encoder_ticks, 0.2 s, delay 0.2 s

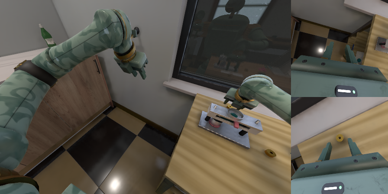R joints 89 33 -70 72 75 -94 -91, 732 -278 47, 48 -19 -86, -38 -92 -2, 52. L joints 103 48 -63 116 115 -119 -85, 562 201 221, 50 -9 -86, -16 -99 1, 37. Torso joints 198. Base. Camera 209 31 437, 69 28 -67, 37 -93 0
3057,2419,1250,2868,2907,974,1009,52,3226,2593,1329,3368,3355,698,1076,37,198,0,0,2048

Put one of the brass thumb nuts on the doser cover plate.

3035,2385,1248,2765,2857,1064,939,52,3226,2593,1329,3368,3355,698,1076,37,198,0,0,2048
